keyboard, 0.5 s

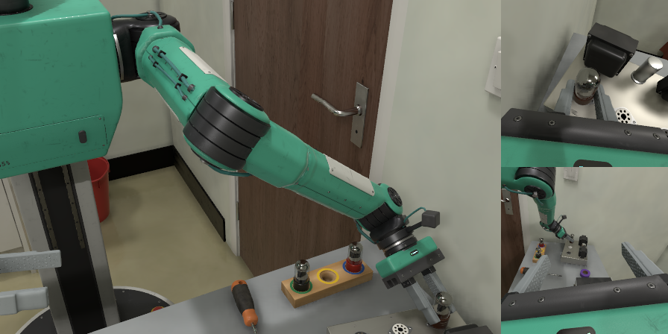R -242 422 438, 97 7 23, 24 -36 -90, 110. L 322 690 626, 45 57 -69, -84 0 -55, 30. Camera 768, 0 53 85, 100 1 0

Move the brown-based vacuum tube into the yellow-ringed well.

R> w1 L> d1 r18 x10
